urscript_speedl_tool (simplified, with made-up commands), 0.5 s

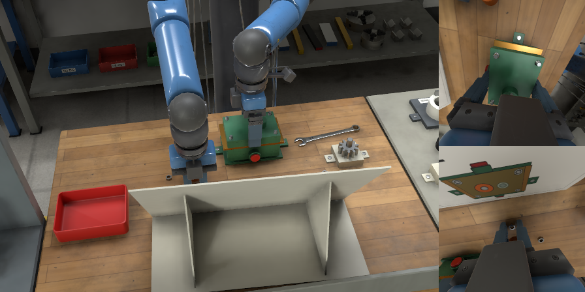R -86 825 714, 0 100 0, -99 0 -13, 22. L 44 771 850, 0 100 0, -13 0 99, 88. Base. Camera 839, -3 70 72, 100 4 0

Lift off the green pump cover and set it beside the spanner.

right: speedl(in_tool([0.000, 0.000, -0.020, 0.00, 0.00, 0.00]), a=5)
right: rq_move(146)
left: speedl(in_tool([0.001, 0.000, -0.088, 0.00, 0.00, 0.00]), a=5)
left: rq_move(44)
set_base([0.000, 0.000, 0.000])
